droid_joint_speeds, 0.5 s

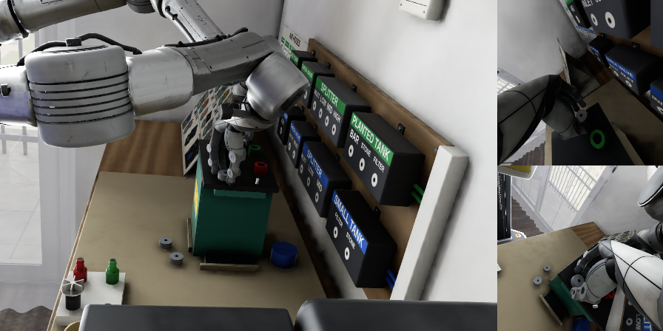R joints 94 52 -78 87 135 -71 -62, 640 -93 223, 0 0 -100, -35 94 0, 30, tips 15 27 134, 25 74 135, 7 74 135, -11 43 71. L joints 113 27 -107 77 105 -101 152, 706 99 225, 0 0 -100, 0 -100 0, 29, tips 15 -28 134, 26 -73 135, 7 -74 135, -11 -44 71. Torso joints 656. Base. Camera 516 -941 623, 18 90 -40, 98 -13 14

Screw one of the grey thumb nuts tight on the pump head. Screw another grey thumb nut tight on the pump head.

[0.00, 0.02, -0.01, 0.03, -0.01, 0.04, 0.05, 0.92, 0.001, 0.018, -0.003, 0.000, -0.010, 0.000, -0.001, -0.009, -0.002, 0.000, -0.001, -0.002, 0.00, 0.01, 0.00, 0.04, -0.02, 0.02, -0.02, 0.77, 0.000, 0.000, 0.000, 0.000, 0.007, 0.000, 0.000, 0.009, 0.000, 0.000, 0.000, 0.000, 0.000, 0.000, 0.000, 0.000]
